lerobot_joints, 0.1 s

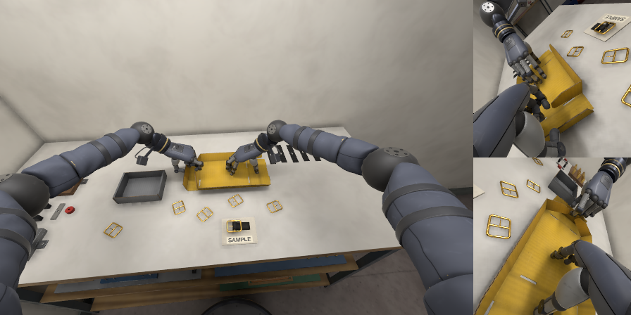R joints 75 20 -95 59 117 -53 -65, 597 -30 14, 2 0 -100, 0 100 0, 92, tips 13 -4 125, 22 97 127, 4 108 124, -13 102 122, -28 101 104. L joints 69 40 -81 67 118 -62 -75, 581 182 31, 1 -9 -100, -5 99 -9, 22, tips 17 -22 104, 16 -74 108, 6 -43 74, -10 -40 66, -21 -39 60. Torso joints 729. Base. Head 0 46. Camera 120 2 582, 70 0 -71, 0 -100 0
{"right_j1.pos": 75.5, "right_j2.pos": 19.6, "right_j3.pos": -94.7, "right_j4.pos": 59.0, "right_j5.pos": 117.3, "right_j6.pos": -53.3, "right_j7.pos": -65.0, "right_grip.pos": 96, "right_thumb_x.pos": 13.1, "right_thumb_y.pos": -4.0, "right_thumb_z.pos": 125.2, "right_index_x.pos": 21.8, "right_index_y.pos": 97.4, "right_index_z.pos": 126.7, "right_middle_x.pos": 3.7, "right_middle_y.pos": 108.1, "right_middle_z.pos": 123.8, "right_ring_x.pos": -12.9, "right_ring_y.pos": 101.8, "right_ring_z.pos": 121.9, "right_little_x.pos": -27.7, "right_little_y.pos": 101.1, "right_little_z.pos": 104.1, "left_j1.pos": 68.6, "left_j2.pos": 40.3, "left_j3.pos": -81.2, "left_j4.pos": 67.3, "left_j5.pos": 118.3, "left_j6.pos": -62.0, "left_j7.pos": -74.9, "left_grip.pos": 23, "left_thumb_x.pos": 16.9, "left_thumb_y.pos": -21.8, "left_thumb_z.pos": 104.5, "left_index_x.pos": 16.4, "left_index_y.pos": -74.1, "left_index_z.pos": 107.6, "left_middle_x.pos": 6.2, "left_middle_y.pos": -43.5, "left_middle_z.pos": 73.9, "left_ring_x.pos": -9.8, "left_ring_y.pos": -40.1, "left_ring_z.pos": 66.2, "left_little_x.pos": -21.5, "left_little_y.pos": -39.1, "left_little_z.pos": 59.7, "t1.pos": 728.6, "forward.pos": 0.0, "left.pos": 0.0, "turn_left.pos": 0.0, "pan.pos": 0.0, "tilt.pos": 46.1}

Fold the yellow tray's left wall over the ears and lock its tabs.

{"right_j1.pos": 73.7, "right_j2.pos": 17.3, "right_j3.pos": -95.7, "right_j4.pos": 54.6, "right_j5.pos": 116.9, "right_j6.pos": -54.0, "right_j7.pos": -66.6, "right_grip.pos": 80, "right_thumb_x.pos": 15.9, "right_thumb_y.pos": 16.9, "right_thumb_z.pos": 127.6, "right_index_x.pos": 20.3, "right_index_y.pos": 90.1, "right_index_z.pos": 128.1, "right_middle_x.pos": 3.8, "right_middle_y.pos": 99.6, "right_middle_z.pos": 126.1, "right_ring_x.pos": -12.8, "right_ring_y.pos": 102.0, "right_ring_z.pos": 121.8, "right_little_x.pos": -27.5, "right_little_y.pos": 100.5, "right_little_z.pos": 104.4, "left_j1.pos": 67.9, "left_j2.pos": 38.6, "left_j3.pos": -81.2, "left_j4.pos": 64.5, "left_j5.pos": 118.9, "left_j6.pos": -62.6, "left_j7.pos": -76.3, "left_grip.pos": 21, "left_thumb_x.pos": 16.6, "left_thumb_y.pos": -24.0, "left_thumb_z.pos": 104.2, "left_index_x.pos": 16.1, "left_index_y.pos": -74.1, "left_index_z.pos": 107.6, "left_middle_x.pos": 6.2, "left_middle_y.pos": -43.5, "left_middle_z.pos": 74.0, "left_ring_x.pos": -9.9, "left_ring_y.pos": -40.2, "left_ring_z.pos": 66.1, "left_little_x.pos": -21.3, "left_little_y.pos": -39.4, "left_little_z.pos": 59.8, "t1.pos": 726.5, "forward.pos": 0.0, "left.pos": 0.0, "turn_left.pos": 0.0, "pan.pos": 0.0, "tilt.pos": 46.1}
